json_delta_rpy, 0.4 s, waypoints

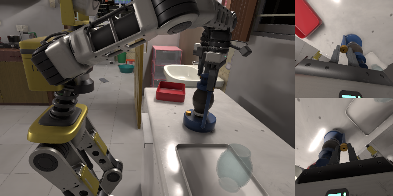R 509 -83 206, 0 0 -100, -58 -82 0, 24. L 532 71 207, 0 0 -100, 47 -88 0, 24. Base. Camera 239 -681 412, 7 92 -40, 100 -6 5

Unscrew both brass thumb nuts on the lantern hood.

{"right": {"position": {"x": -0.2, "y": 0.2, "z": -0.9}, "rotation": {"roll": 0.0, "pitch": 0.0, "yaw": 56.2}, "grip": 0.00}, "left": {"position": {"x": 0.1, "y": 0.1, "z": -0.9}, "rotation": {"roll": 0.0, "pitch": 0.0, "yaw": 56.2}, "grip": 0.00}}
